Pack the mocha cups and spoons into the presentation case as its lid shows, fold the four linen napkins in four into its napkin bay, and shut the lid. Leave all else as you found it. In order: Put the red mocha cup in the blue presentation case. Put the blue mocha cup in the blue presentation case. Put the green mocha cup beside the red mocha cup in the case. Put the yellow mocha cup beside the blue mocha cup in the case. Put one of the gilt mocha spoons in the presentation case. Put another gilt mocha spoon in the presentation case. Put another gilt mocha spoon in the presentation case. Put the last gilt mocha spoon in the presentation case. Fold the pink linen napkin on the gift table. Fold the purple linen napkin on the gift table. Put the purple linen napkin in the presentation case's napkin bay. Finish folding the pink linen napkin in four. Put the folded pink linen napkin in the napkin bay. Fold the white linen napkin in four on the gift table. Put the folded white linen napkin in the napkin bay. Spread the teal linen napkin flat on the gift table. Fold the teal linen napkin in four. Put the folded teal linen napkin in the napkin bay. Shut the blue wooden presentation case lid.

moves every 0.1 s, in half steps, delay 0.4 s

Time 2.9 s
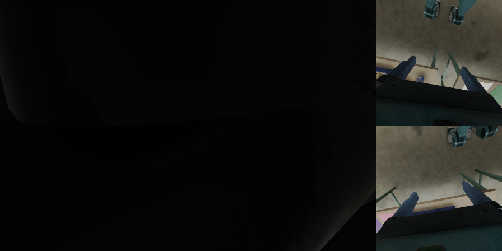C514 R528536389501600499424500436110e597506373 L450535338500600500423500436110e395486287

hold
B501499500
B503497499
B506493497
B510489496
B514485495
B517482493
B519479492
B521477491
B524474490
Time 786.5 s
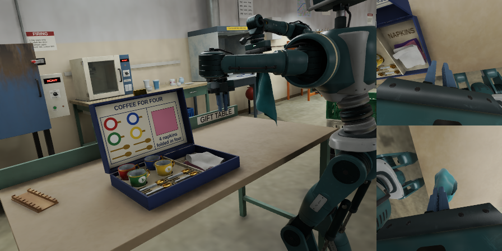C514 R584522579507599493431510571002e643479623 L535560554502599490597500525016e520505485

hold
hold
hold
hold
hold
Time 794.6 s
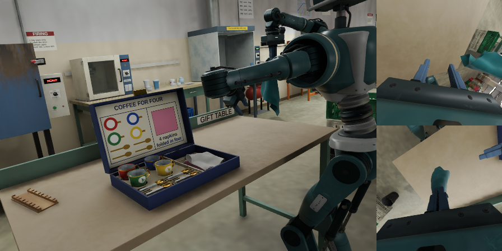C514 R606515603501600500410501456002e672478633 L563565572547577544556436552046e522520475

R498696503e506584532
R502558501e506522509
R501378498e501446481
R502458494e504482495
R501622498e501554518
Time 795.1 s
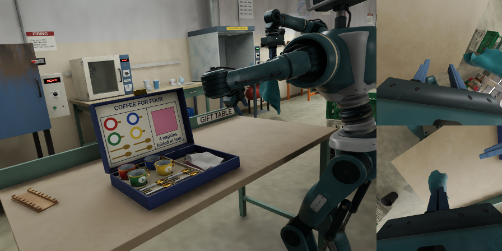C514 R606522603500600501410501457002e672482635 L563565572547576544556435552046e522520474

R501544506498500499500e500520507
R500380500e503448482
R500456493e502480494 L501496496
R501620496e500552517
R501544506e500520507
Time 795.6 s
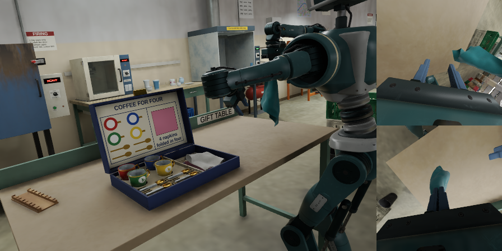C514 R606535603501600501410501456002e672487637 L563565572547576544556436552046e522520474

R503362502e498442479
R504342491e497432473
R504436491
hold
R499502504
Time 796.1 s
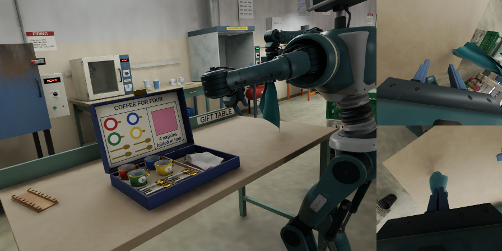C514 R606535604501600500410501457002e672487637 L562565573547577543556436553046e522520474

hold
hold
hold
hold
hold
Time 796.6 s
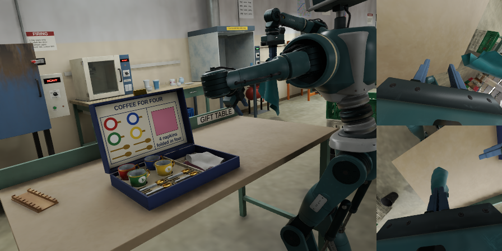C514 R606515603500600500410500457002e672478633 L562565573547577544556436552046e521520474

hold
hold
hold
hold
hold
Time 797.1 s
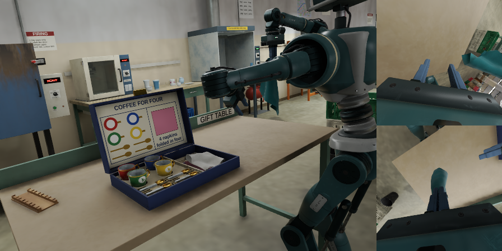C514 R606515603500600500410500457002e672478633 L563565572547576544556436552046e521520474

hold
hold
hold
hold
hold
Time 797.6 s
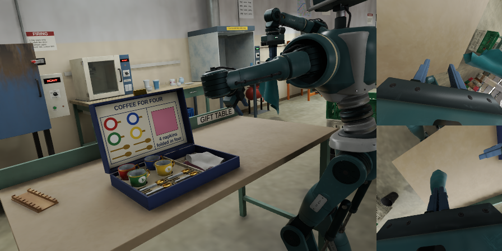C514 R606515603500600500410500457002e672478633 L563565572547576544556436552046e521520474

hold
hold
hold
hold
hold
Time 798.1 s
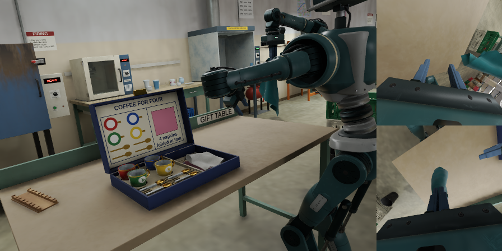C514 R606515603500600500410500457002e672478633 L563565572547576544556436552046e521520474

hold
hold
hold
hold
hold
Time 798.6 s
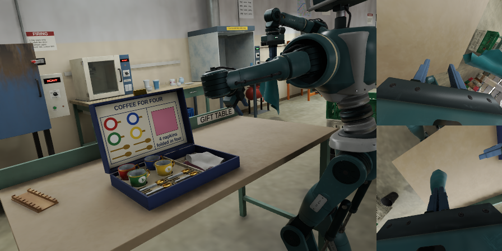C514 R606515603500600500410500457002e672478633 L563565572547576544556436552046e521520474

hold
hold
hold
hold
hold
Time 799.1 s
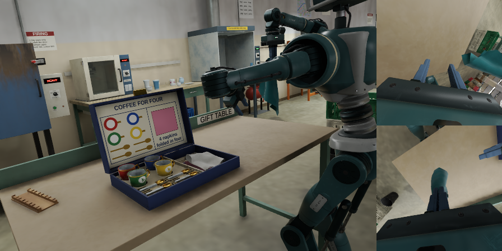C514 R606515603500600500410500457002e672478633 L563565572547576544556436552046e521520474

hold
hold
hold
hold
hold
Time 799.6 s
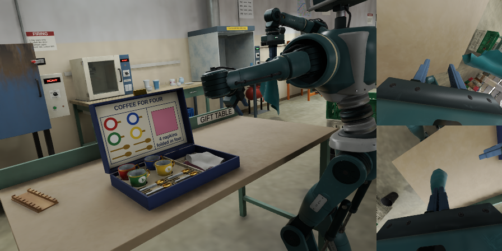C514 R606515603500600500410500457002e672478633 L563565572547576544556436552046e521520474

hold
hold
hold
hold
hold
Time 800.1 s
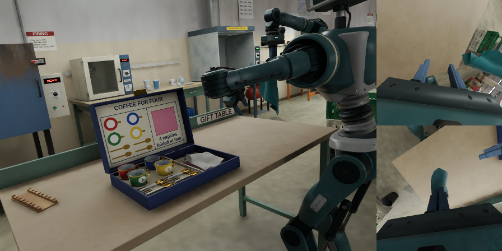C514 R606515603500600500410500457002e672478633 L563565572547576544556436552046e521520474

hold
hold
hold
hold
hold
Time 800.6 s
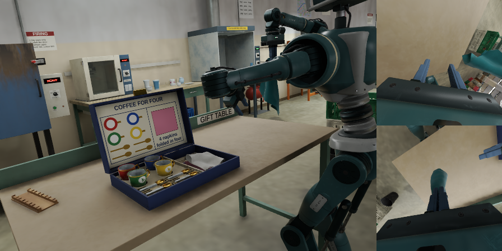C514 R606515603500600500410500457002e672478633 L563565572547576544556436552046e521520474

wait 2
L503500502503502502509
L506502505509506504500
L510502507516514509500
L512502511520520513500
L517502515525522513500
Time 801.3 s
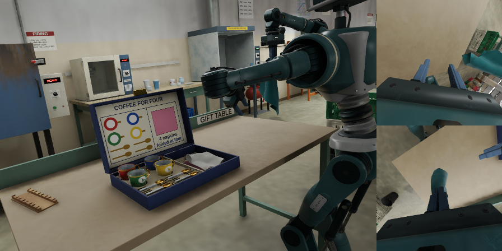C514 R606515603500600500410500457002e672478633 L563565572547576544556436552046e521520474

L518502516527522515500
L517502515527522515500
L517502515527524515500
L517502515527524515500
L517504515527522515500
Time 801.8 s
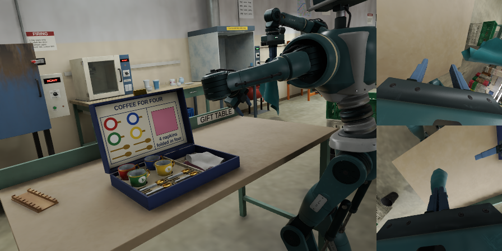C514 R606515603500600500410500457002e672478633 L566565575547573550569434531055e522522475

L517504515527522515500
L519502514527524515500
L519502514527524515500e501508508
L517502515525522513500
L517502515525522513500
